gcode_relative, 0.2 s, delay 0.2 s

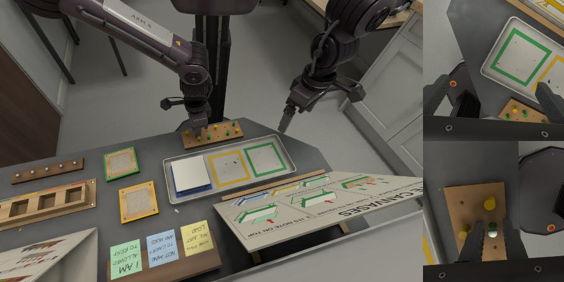R 329 -55 827, 0 0 -100, -97 -25 0, 23. L 391 227 971, 0 0 -100, 64 -77 0, 110. Base. Camera 772 -25 1415, -56 3 -83, 2 100 2

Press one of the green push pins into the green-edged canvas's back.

T1 G91 G1 X0.0 Y0.0 Z0.0 A0.0 B0.0 C0.0 S0.3
